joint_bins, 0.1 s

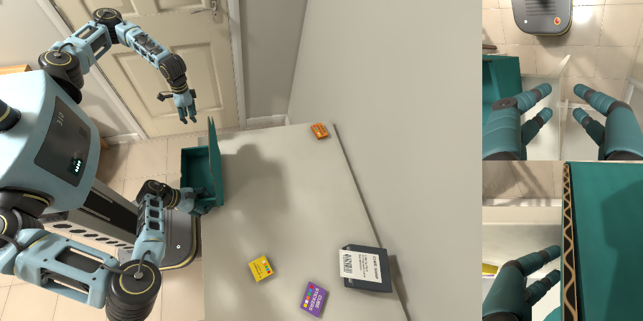R joints 78 33 -124 125 13 -80 26, 419 -98 833, 68 0 -73, 0 100 -1, 7, tips 18 -9 127, 19 14 127, -19 12 128, -19 -9 128. L joints 66 76 -79 126 83 -77 -41, 377 254 913, 1 -14 -99, 0 99 -14, 27, tips 18 21 131, 19 -22 131, -19 -22 131, -19 22 131. Torso joints 716. Base. Camera 546 -388 1659, 1 48 -88, 99 -13 -6

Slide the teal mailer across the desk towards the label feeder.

128 128 128 127 128 130 128 9 128 128 128 128 128 128 128 128 128 128 128 128 128 126 128 127 128 127 128 61 128 128 128 128 128 128 128 128 128 128 128 128 128 133 126 128
